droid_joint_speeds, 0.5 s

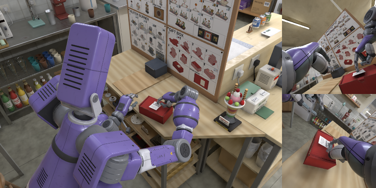R joints 83 11 -42 69 76 -80 -51, 565 41 910, 0 12 -99, 2 99 12, 0, tips 32 78 94, 29 110 121, 5 40 64, -10 38 58. L joints 46 38 -70 139 -73 -98 77, 430 145 995, 86 26 -44, -39 -22 -90, 10, tips 15 -29 125, 15 -64 126, 7 -43 74, -10 -40 66. Torso joints 414. Base. Camera -83 -570 1800, 46 60 -66, 76 -65 -6

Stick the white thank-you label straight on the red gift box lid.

[0.04, 0.01, 0.02, 0.06, 0.01, -0.06, 0.08, 1.00, 0.000, 0.000, 0.000, 0.000, 0.000, 0.002, 0.000, 0.000, 0.000, 0.000, 0.000, 0.000, 0.00, 0.00, 0.00, 0.00, 0.00, 0.00, 0.00, 0.64, 0.000, 0.037, 0.000, 0.000, -0.038, 0.000, 0.000, 0.000, 0.000, 0.000, 0.000, 0.000, 0.000, 0.000, 0.000, 0.000]
